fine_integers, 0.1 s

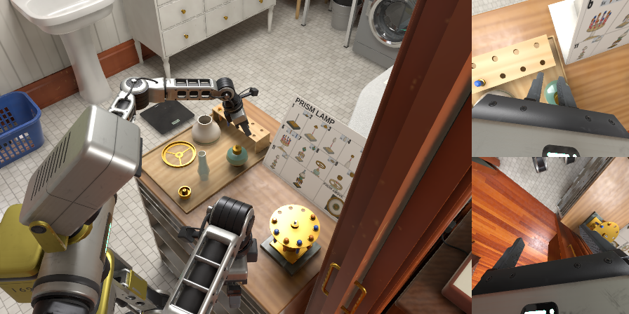R 388 -110 399, 0 0 -100, 0 100 0, 110. L 470 566 138, 36 1 -93, 15 -99 4, 28. Base. Camera 378 -453 1151, 3 66 -75, 100 -5 0
38827,-10958,39868,19,31415,14,11000,47001,56647,13815,30637,2414,5782,2772,0,0,0

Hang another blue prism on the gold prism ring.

38857,-10956,39851,18,31417,6,11000,44381,62389,12924,30837,5116,5504,2772,7,0,1
